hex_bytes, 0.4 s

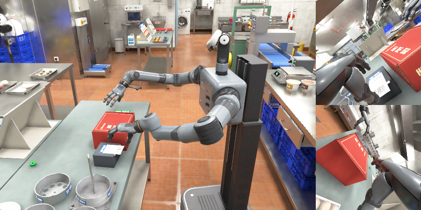R -308 703 1504, -50 86 -12, -23 -26 -94, 96, tips 17 -36 108, 32 130 106, 6 131 108, -20 130 104. L -216 716 1096, -43 90 7, 89 43 -14, 72, tips 17 0 124, 27 -88 125, 6 -88 125, -16 -88 121. Base. Camera 852, -1 43 90, 100 2 0

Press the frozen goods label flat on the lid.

8008008008008008000008008008008008008008008008008008008007C88108207E98028025748027A4804800822800800811800800800800800800800
